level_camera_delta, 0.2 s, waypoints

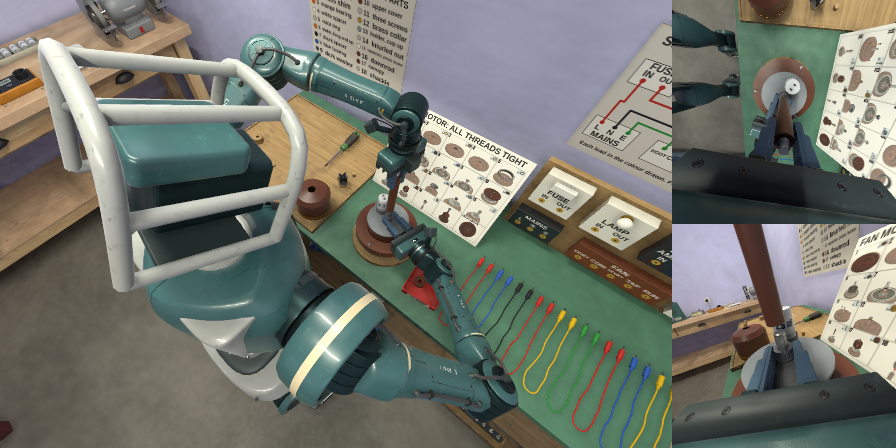R 136 796 498, -52 7 85, 86 0 52, 25. L 131 630 506, 0 100 0, 78 0 63, 23. Base. Camera 928, -3 85 52, 100 3 0

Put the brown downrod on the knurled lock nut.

R500500500500500500490 L500505501500500500489 B500500500
